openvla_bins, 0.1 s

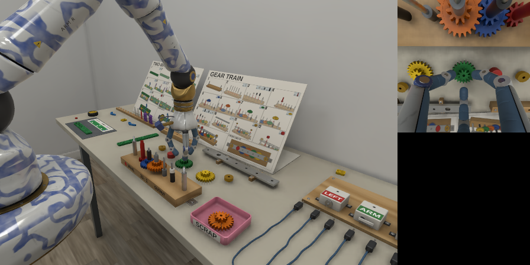R -50 67 835, -1 93 37, -20 -36 91, 35, tips 0 -26 147, 22 13 147, -22 13 146. Base. Camera 415, 1 -93 -37

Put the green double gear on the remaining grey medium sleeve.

128 129 129 128 128 128 63 128 128 128 128 128 128 128 128 128 128 128 128
